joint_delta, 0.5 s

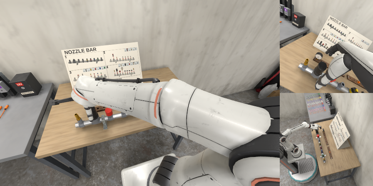R joints -39 -16 128 -46 38 55, 478 282 195, 10 16 -98, 99 3 11, 134, tips 21 -13 176, 33 142 179, 9 143 178, -14 57 94, -31 56 85. Torso joints 430. Base. Camera 19 134 680, 69 -20 -70, -28 -96 0

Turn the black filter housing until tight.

R534541429681536115466t500513501i500479500m500477500r500500499l500500500 B500500500
